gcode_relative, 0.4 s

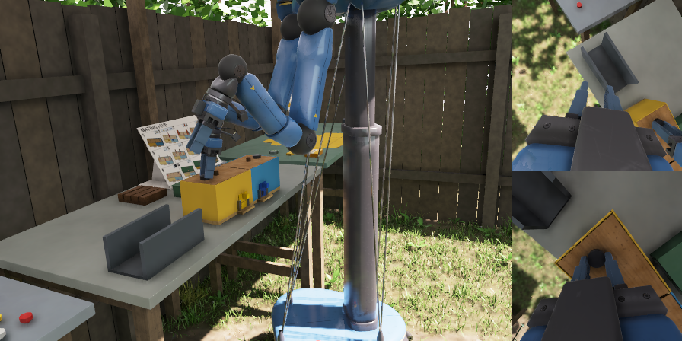R 449 151 159, 19 9 -98, 43 -90 0, 31. L 451 433 305, 51 16 -85, 31 -95 0, 32. Base. Camera 341 1495 505, -4 -97 -25, -100 6 -6

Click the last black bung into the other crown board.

T1 G91 G1 X-8.4 Y-8.8 Z-23.3 A-2.5 B3.0 C0.2 S0.4
